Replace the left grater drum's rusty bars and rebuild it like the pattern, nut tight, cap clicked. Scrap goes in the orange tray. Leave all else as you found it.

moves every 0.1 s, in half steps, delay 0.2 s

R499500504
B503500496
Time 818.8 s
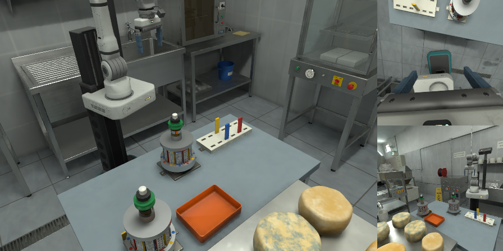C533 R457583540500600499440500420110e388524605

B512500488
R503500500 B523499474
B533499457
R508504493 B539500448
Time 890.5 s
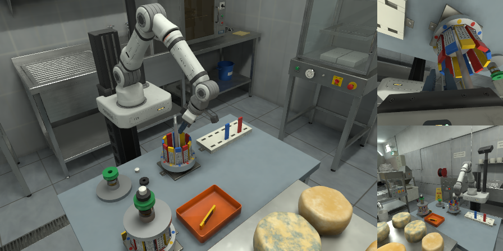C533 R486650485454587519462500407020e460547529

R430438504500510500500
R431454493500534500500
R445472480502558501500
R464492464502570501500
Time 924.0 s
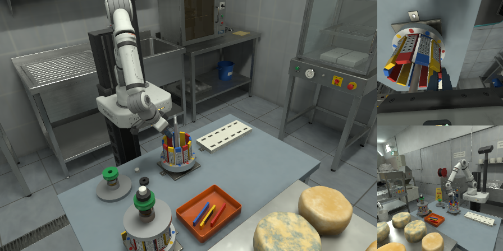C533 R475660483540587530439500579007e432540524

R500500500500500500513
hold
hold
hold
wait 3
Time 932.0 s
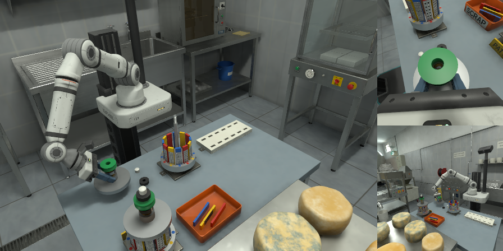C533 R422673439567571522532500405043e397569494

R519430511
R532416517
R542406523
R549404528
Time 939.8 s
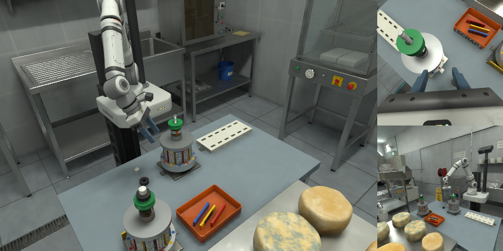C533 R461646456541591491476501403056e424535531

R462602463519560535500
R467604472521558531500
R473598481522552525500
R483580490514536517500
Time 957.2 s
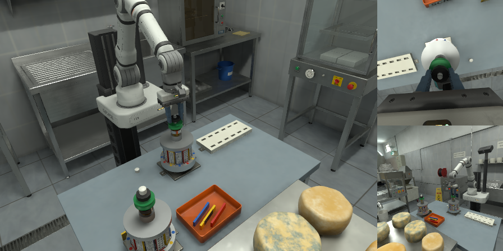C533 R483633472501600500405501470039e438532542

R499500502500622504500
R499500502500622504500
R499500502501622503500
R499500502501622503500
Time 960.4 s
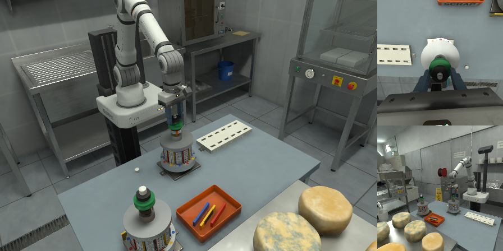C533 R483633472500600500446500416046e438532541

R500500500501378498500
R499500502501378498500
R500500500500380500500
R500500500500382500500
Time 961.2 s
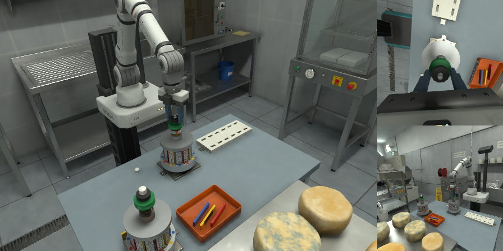C533 R483633472500600500589500454046e438532541

R500500500500594500460
R499500502499614502490
R499500502499622502490
R499500502500622500490
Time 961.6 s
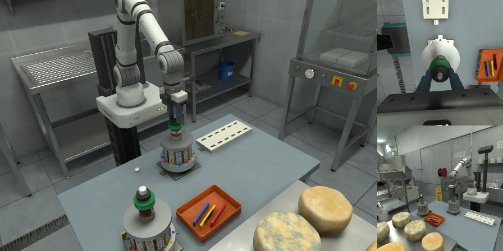C533 R483633472500600500550500414038e438532541

R499500502500622500500
R499500502499622502500
R499500502499622502500
R499500502499620502500
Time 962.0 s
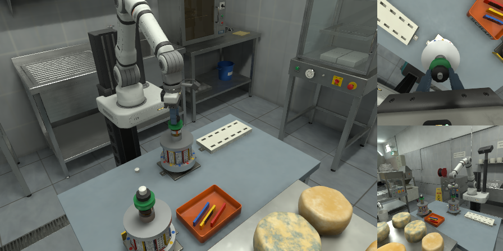C533 R483633472500600500463500407038e438532541

R499500502499620502500
R499500502499622502500
R499500502501622503500
R497500501501622503500
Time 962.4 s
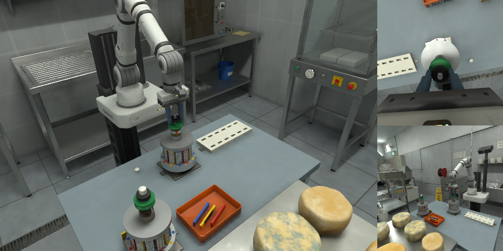C533 R483633472501600500404501470038e438532542

R497500501501622503500
R497500501500622504500
R497500501500620504500
R497500501501620503500
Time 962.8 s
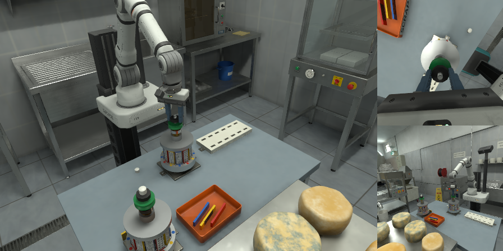C533 R483633472501600499418501557038e438532542

R497500501502622501500
R497500501502622501500
R497500501502622501500
R497500501502620501500
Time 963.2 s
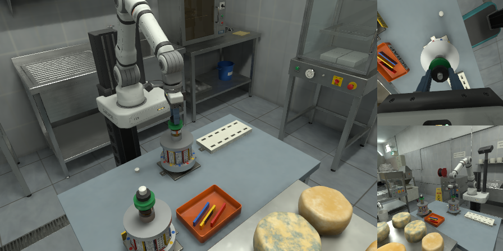C533 R483633472500600499492501600038e438532542

R497500501502606501500
R499500502502586501500
R499500502502552501500
hold
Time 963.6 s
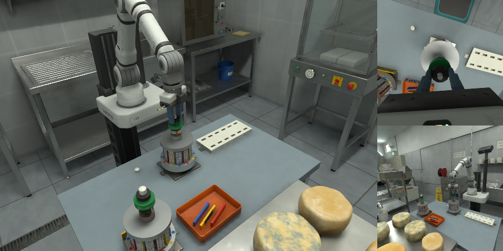C533 R483633472500600499564501577038e438532542

hold
hold
R499500502502466501510
R499500502502428501508
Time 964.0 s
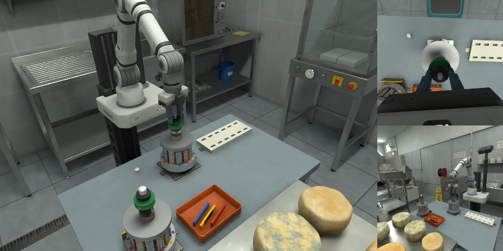C533 R483633472500600499570500571038e438532541

R499500502501400498500
R500500500501386498500
R498498499501380498500
R500500500500380500500
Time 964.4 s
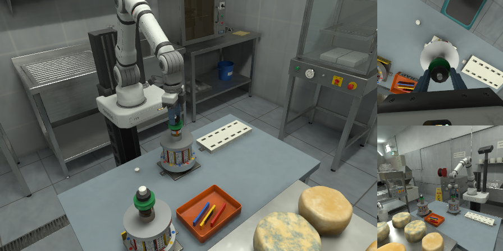C533 R483633472500600500511500599046e438532541

R500500500500380500500
R500500500501378498500
R500498500501378498500
R500498500500378500500
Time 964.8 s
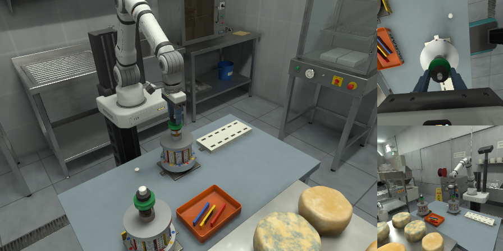C533 R483634472500600500430500571046e438532541

R500500500500378500500
R500500500500378500500
R500500500501380498500
R499500502501380498500
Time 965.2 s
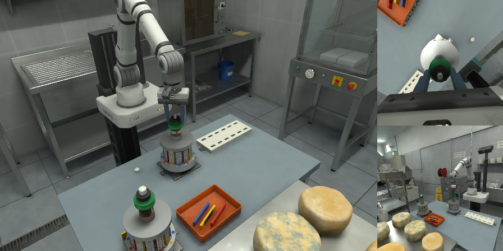C533 R483633472500600500401500489046e438532541

R500500500500378500500
R500500500500378500500
R500498500500378500500
R498500499500380500500
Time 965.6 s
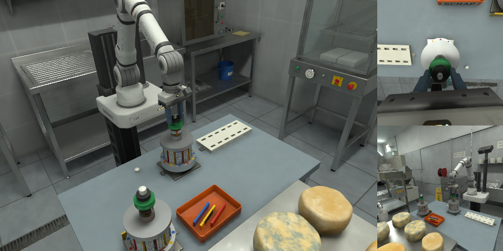C533 R483633472500600500447500415046e438532541

R500500500501380498500
R500500500501378498500
R500498500500378500500
R499498502500382500500
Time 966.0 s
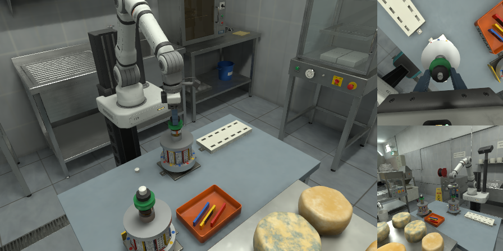C533 R483633472500600500533500405046e438532541

R500500500500394500500
R500500500501418498460
R500500500500482500460
R500500500500550500460
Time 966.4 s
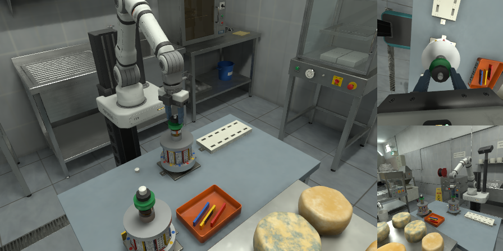C533 R483633472500600500589500454046e438532541

R500500500500594500460
R499500502499614502490
R499500502499620502490
R499500502500622500490
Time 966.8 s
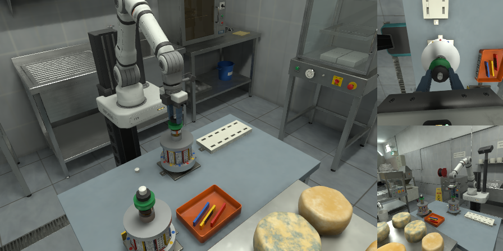C533 R483633472500600500550500414038e438532541

R499500502499622502500
R499500502499622502500
R499500502499622502500
R499500502499622502500
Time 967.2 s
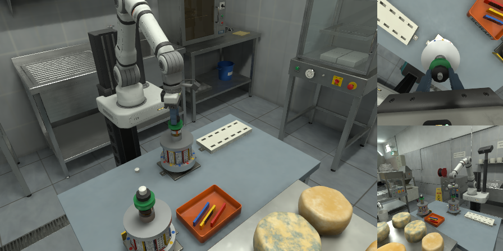C533 R483633472500600500464500407038e438532541

R499500502501622503500
R499500502501620503500
R499500502501620503500
R497500501501622503500
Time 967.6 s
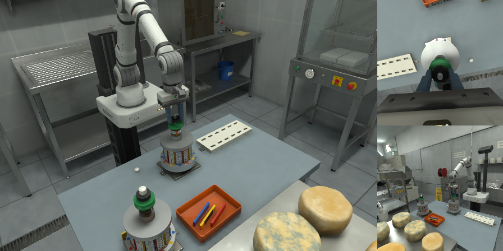C533 R483634472501600500405501470038e438532541

R497500501501622503500
R497500501501622503500
R499500502503622503500
R499500502503622503500
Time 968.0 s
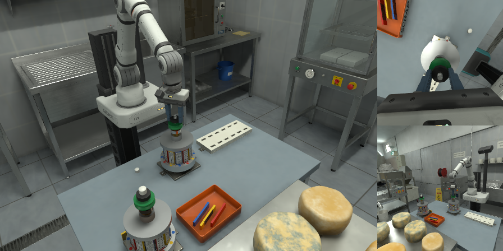C533 R483634472501600499417501556038e438532542

R499500502503622503500
R499500502503622503500
R499500502504620502500
R499500502504618502500
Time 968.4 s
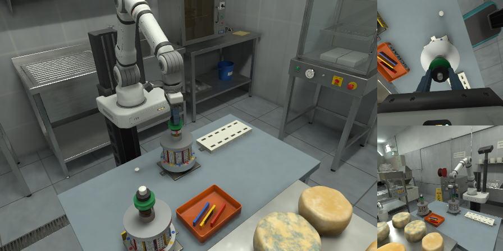C533 R483634472500600499493501600038e438532542

R499500502502608501500
R499500502502588501500
R499500502502552501500
hold
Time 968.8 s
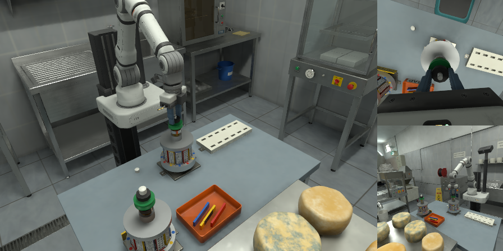C533 R483634472500600499564501576038e438532542

hold
hold
R499500502503478499510
R499500502503452499508
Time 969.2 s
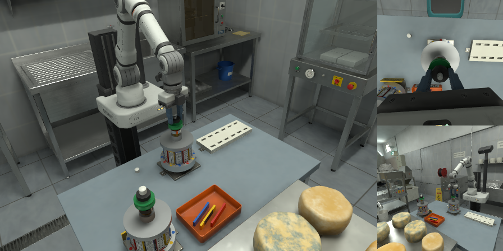C533 R483634472500600499570501571038e438532541

R499500502502426501500
R500500500503408499500
R500500500501394498500
R498498499501386498500
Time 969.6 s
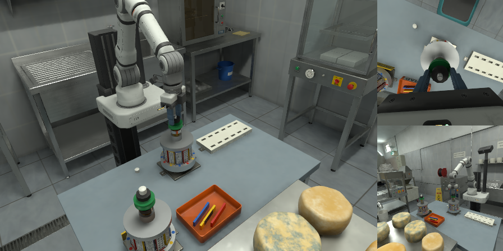C533 R483634472500600500528500596046e438532541

R500498500500384500500
R500500500500384500500
R500500500501382498500
R500500500501382498500
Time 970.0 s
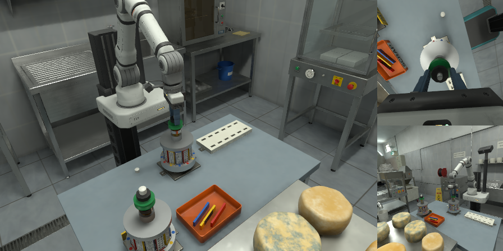C533 R483634472500600500456500590046e438532541

R500500500500382500500
R500500500500382500500
R500498500503382499500
R500498500501382498500
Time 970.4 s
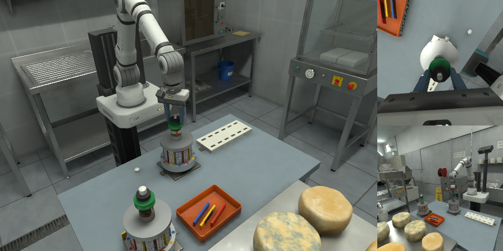C533 R483634472500600500401500513046e438532541

R500500500500382500500
R499500502500384500500
R500500500500384500500
R500500500501382498500
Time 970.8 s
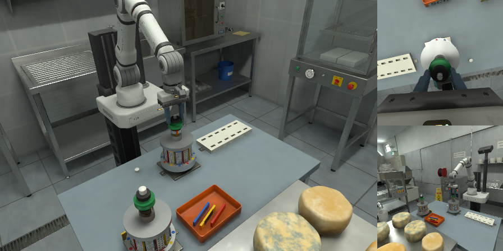C533 R483634472500600500426500433046e438532541

R500500500501382498500
R500500500500382500500
R500500500500382500500
R499500502501382498500
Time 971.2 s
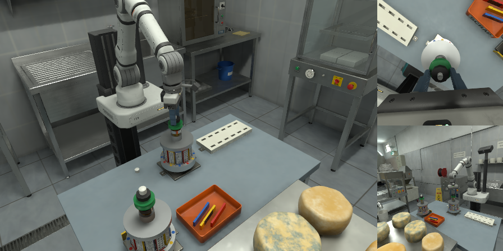C533 R483634472500600500504500400046e438533541

R497500501501382498500
R498498499500382500500
R500498500500384500500
R502500501501384498500
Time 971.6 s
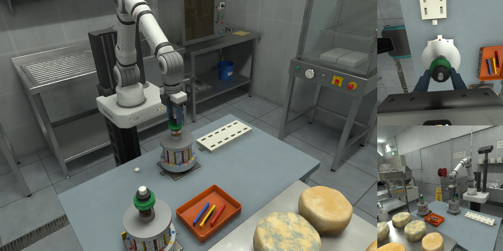C533 R483634472500600500579500439046e438532541

R500500500501392498500
R500500500501406498500
R500500500500428500500
R500500500500448500500
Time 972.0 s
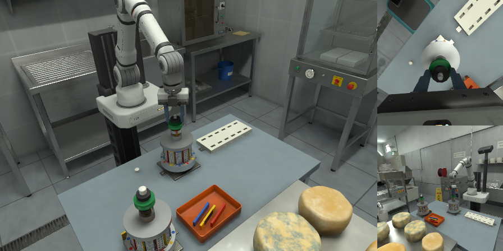C533 R483634472500600500599500513046e438533541

R500500500500472500500
hold
hold
R500498500500520500460
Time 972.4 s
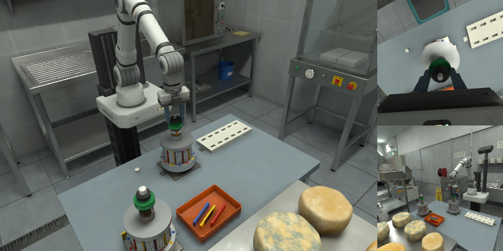C533 R483634472499600500593501536046e438533541

R500498500500542500460
R500500500500566500460
R499500502500584500490
R499500502499600502490
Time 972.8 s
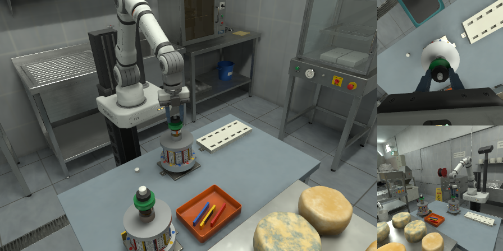C533 R483634472500600500600500509038e438533541

R497500501499608502490
R497500501499612502500
R497500501499614502500
R497500501499614502500
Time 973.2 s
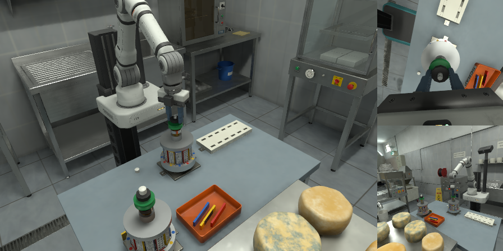C533 R483634472500600500577500437038e438532541

R497500501499612502500
R497500501499612502500
R497500501501612503500
R497500501501614503500
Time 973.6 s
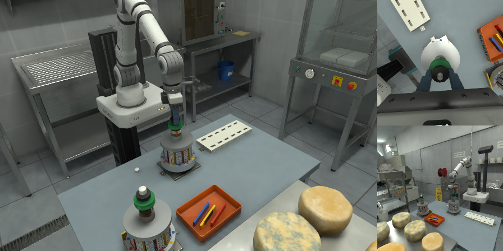C533 R483634472501600500505500400038e438532541

R497500501501614503500
R497500501499612502500
R497500501499612502500
R497500501501614503500
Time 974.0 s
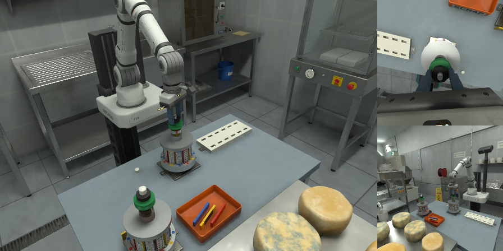C533 R483634472500600500429500429038e438532541

R499500502501614503500
R499500502501612503500
R499500502499610502500
R499500502501598503500
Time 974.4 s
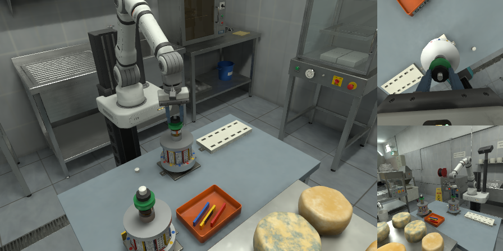C533 R483634472501600500400501505038e438532541

R499500502501582503500
R499500502501568503500
R499500502501558503500
R499500502501552503500
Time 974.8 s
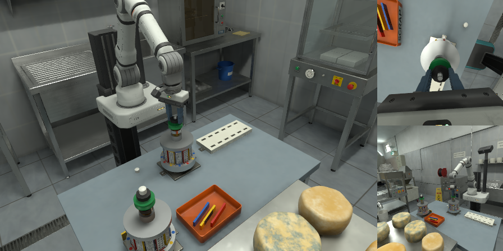C533 R483634472501600499422501563038e438532541

R499500502501550503500
R499500502502550501500
R499500502502552501500
R499500502502552501500
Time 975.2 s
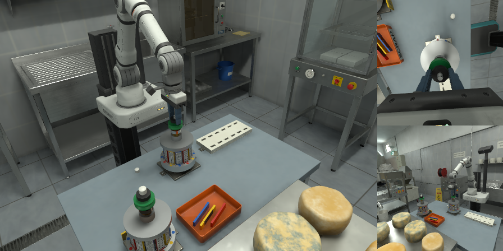C533 R483634472500600499451501587038e438532541

R499500502502552501500
R499500502502554501500
R499500502502552501500
R499500502502540501500
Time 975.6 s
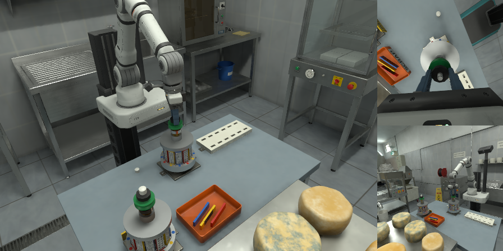C533 R483634472500600499487501599039e438532541

R500500500500484500500
hold
hold
hold
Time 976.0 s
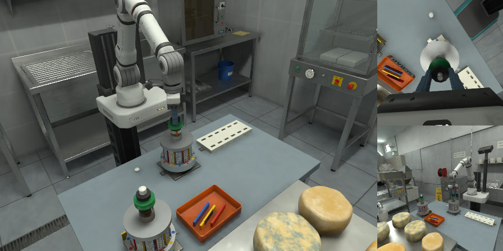C533 R483634472500600500489500599039e438533541

hold
R500500500498514499500
R500500500498526499500
R500500500500522500500
hold
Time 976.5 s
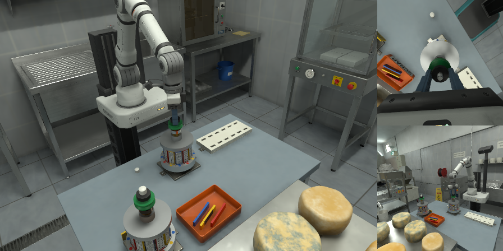C533 R483634472500600500498500600039e438532541

hold
R500500500500504500513
hold
hold
hold
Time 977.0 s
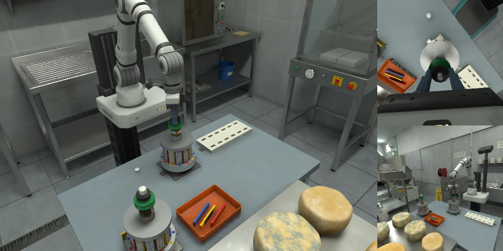C533 R483634472500600500502500600039e438533541

hold
hold
R499472502
R498446499500496500500
